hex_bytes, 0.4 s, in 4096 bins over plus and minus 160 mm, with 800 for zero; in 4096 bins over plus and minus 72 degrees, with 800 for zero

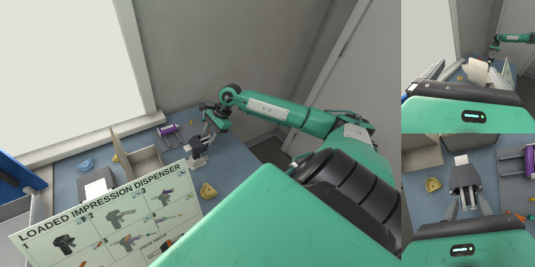R 31 561 499, -37 91 -20, -49 0 87, 48. L -475 264 173, 50 17 85, 83 17 -53, 110. Base. Head -40 47. Camera 698, 0 73 69, 100 0 0

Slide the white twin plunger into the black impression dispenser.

69B7F374C7FC80180D906800800800800800800000800800800800800
